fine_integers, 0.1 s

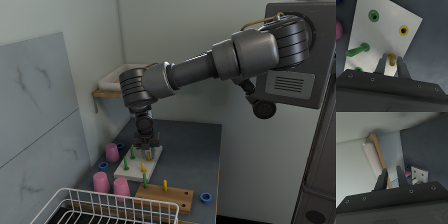R 522 -156 1172, 82 27 -50, -47 -15 -87, 25. L 547 185 885, 7 -14 -99, -88 -47 0, 28. Base. Camera -3 888 1531, 48 -76 -44, -86 -52 -3
52179,-15587,117200,-17673,12829,-7427,2515,54656,18548,88524,26165,-15729,2046,2802,0,0,0

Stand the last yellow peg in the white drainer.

52166,-15564,117208,-17674,12829,-7428,2515,54669,18552,88806,26172,-15742,2051,2802,15,0,-3
